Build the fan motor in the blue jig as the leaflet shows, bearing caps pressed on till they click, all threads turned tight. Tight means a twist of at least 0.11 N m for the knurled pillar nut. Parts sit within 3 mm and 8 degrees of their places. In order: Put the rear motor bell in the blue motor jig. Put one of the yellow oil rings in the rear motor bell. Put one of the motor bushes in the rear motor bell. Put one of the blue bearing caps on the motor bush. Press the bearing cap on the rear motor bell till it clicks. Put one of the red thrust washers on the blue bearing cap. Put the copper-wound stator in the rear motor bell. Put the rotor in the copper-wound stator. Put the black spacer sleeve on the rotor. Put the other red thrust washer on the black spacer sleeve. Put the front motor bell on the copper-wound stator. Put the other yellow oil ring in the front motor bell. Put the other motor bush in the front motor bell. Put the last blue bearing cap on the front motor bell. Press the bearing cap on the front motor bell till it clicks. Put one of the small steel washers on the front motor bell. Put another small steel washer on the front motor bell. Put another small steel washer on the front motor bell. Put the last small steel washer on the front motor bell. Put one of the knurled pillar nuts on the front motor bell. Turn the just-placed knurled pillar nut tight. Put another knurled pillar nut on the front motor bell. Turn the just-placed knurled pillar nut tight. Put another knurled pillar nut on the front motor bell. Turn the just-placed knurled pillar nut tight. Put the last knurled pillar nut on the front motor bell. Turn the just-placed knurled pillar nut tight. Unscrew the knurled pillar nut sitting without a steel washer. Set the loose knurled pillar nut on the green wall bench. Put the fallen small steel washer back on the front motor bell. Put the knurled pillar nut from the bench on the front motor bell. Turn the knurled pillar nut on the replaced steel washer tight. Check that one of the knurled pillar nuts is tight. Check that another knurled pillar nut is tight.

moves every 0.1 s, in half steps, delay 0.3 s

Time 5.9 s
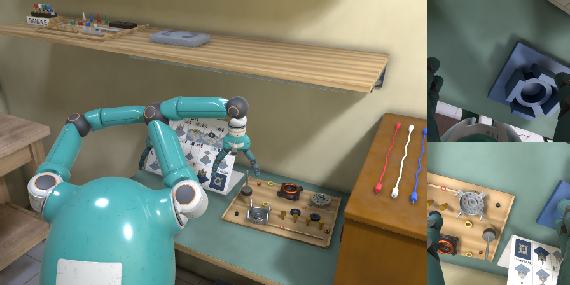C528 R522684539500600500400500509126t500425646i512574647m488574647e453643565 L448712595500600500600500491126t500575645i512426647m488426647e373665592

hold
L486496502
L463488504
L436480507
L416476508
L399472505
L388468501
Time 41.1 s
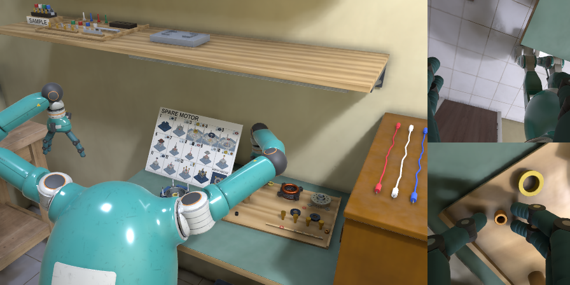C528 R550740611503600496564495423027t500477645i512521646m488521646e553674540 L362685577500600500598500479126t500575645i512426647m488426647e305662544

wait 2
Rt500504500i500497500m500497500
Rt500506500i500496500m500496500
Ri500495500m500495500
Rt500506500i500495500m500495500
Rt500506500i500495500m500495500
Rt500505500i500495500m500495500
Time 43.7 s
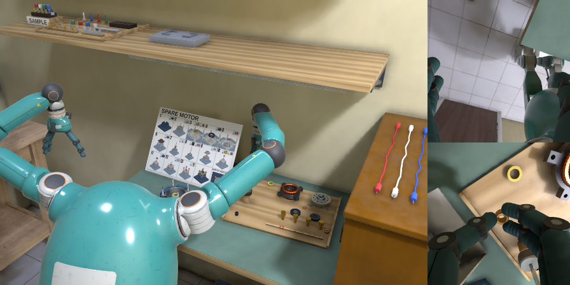C528 R549709611503600497564495423005t500490646i512511647m488512647e549663540 L362685577500600500598500479126t500575645i512426647m488426647e305662544

R420428464499490499500e490450477
R402458456500486500500e500458470
R395488451500486500500e507476472
R391510449499486501500e507488481
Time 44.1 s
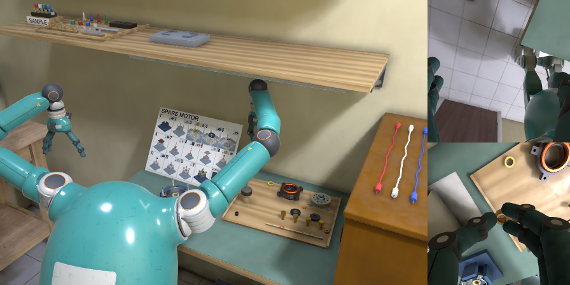C528 R541689607504600497567495426005t500490646i512511647m488512647e545652538 L362685577500600500598500479126t500575645i512426647m488426647e305662544

R388522449499486501500
R388532452500486500500
R391540452499486501500
R394546452500486503500
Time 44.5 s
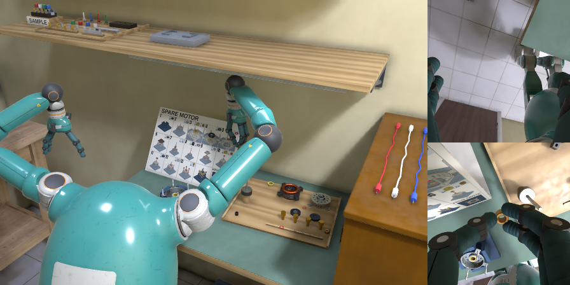C528 R518687596504600497574495433005t500490646i512511647m488512647e546648533 L362685577500600500598500479126t500575645i512426647m488426647e305662544

R396552455500486503500e482496519
R398558457499486501500e473496527
R399562456499486501500e469506538
R406566457500488500500e468516545
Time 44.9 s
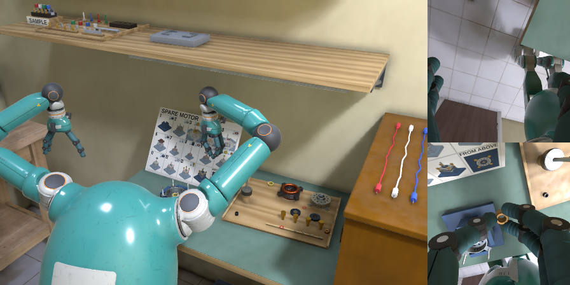C528 R495696586505600498581495441005t500490646i512511647m488512647e544648536 L362685577500600500598500479126t500575645i512426647m488426647e305662544

R416568462501490501500e463514543
R431568470500490503500e465514539
R448562477500492503500
R470554487
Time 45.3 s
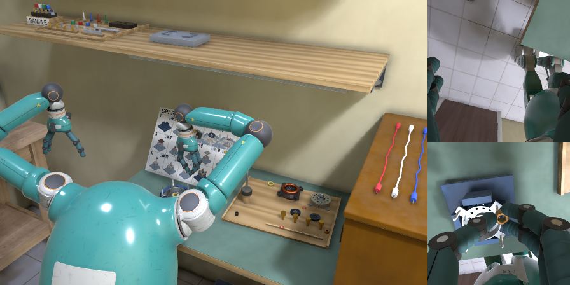C528 R472712575505600498587494450005t500490646i512511647m488512647e536650545 L362685577500600500598500479126t500575645i512426647m488426647e305663544

R486546493
R496526498500500500500
hold
hold
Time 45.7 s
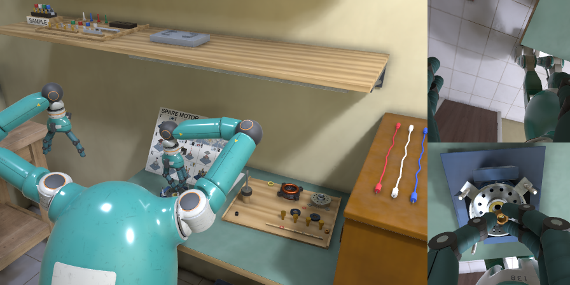C528 R464723572504600498588495453005t500490646i512511647m488512647e532653551 L362685577500600500598500479126t500575645i512426647m488426647e305662544

R500500500
hold
R499506499
R499510499t500505498i500496498m500496498
R499508499t500502499i500499499m500499499
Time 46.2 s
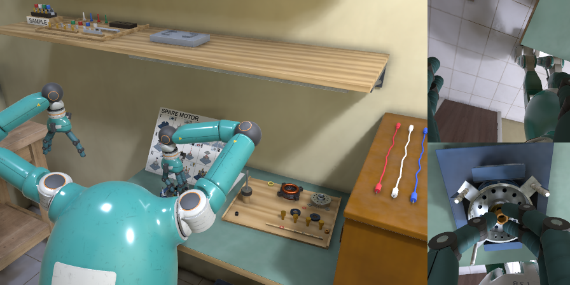C528 R464725571504600498588495453005t500490646i512511647m488512647e531654551 L362685577500600500598500479126t500575645i512426647m488426647e305662544

Rt500499500i500501500m500501500
Rt500497500i500502500m500502500
Rt500496500i500503500m500503500
Rt500495500i500504500m500504500
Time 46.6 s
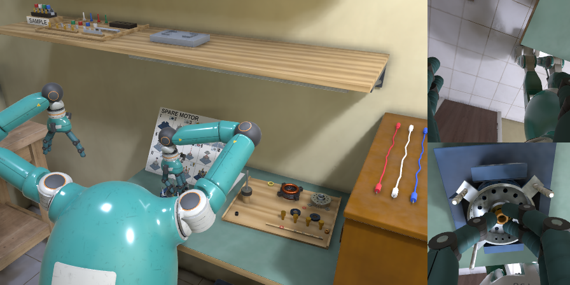C528 R464726571504600498588495453006t500490645i512512646m488513647e531654552 L362685577500600500598500479126t500575645i512426647m488426647e305662544

Rt500493500i500505500m500505500
Rt500495500i500503500m500503500
Rm500501500
hold
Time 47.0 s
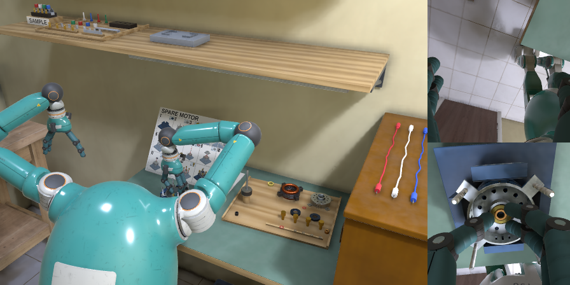C528 R464726571504600498588495453016t500484645i512516647m488517647e531654552 L362685577500600500598500479126t500575645i512426647m488426647e305662544

hold
hold
R504476499t500492500i500509500m500508500
R511450498t500486500i500514500m500514500
R534434496
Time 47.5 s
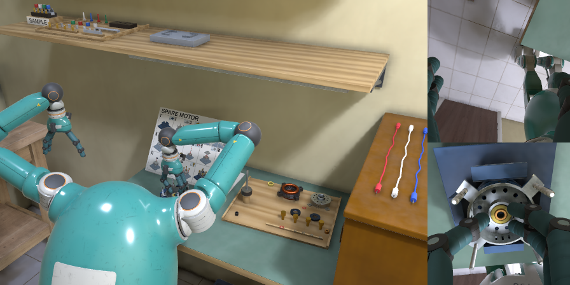C528 R464726571504600498588495453020t500481646i512518647m488518647e531654552 L362685577500600500598500479126t500575645i512426647m488426647e305662544

R563434495e550478445
R593446493e568488429
R611462490500500500500e577506421
R618476489i500501500e577518415
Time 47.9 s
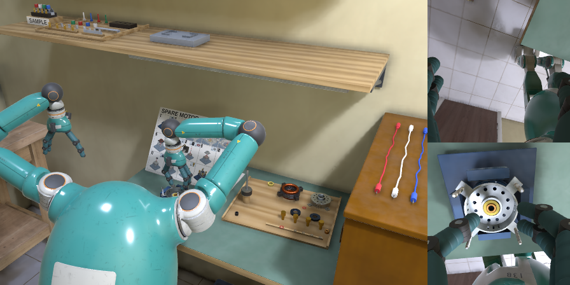C528 R471714571504600498588495453046t500468646i512531647m488531647e538650544 L362685577500600500598500479126t500575645i512426647m488426647e305662544

R620490490500500500500e569524415
R622496490e562528413
R621502489499500501500e552528414
R621510489
